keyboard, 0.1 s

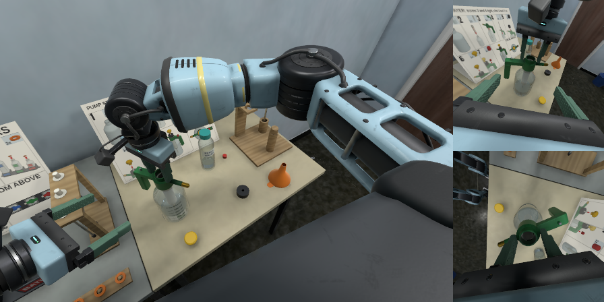R -173 412 302, 0 100 1, -87 0 50, 48. L -251 385 178, 49 41 77, 85 -1 -53, 110. Base. Head -24 47. Camera 1385, 0 74 68, 100 0 0

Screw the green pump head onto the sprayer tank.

R> q12
